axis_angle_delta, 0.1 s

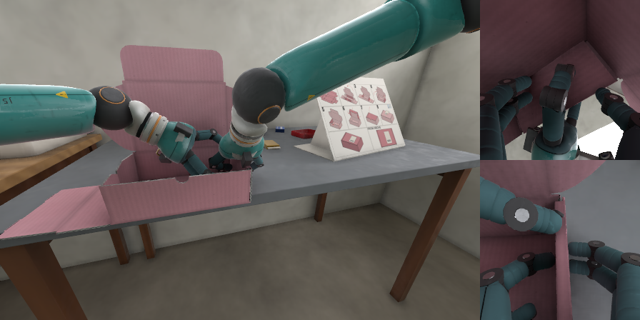R 582 -123 26, 68 -1 -74, -2 -100 0, 13, tips 0 -14 129, 12 16 131, -12 16 131. L 552 -97 55, 3 -85 -53, 80 -30 52, 81, tips 0 54 145, 12 -43 147, -12 -44 147. Base. Camera 187 -25 203, 90 -26 -35, -28 -96 0

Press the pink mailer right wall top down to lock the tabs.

right position: 0.2 0.0 -0.1; rotation: -0.28 0.88 -0.37 0.2; gripper: 1.7; thumb: 0.0 -0.2 0.0; index: 0.0 0.1 -0.1; middle: 0.0 0.2 0.0
left position: 0.0 0.3 -1.8; rotation: 0.56 0.83 0.08 4.2; gripper: 6.4; thumb: 0.0 -2.4 0.0; index: 0.0 0.0 0.0; middle: 0.0 0.0 0.0
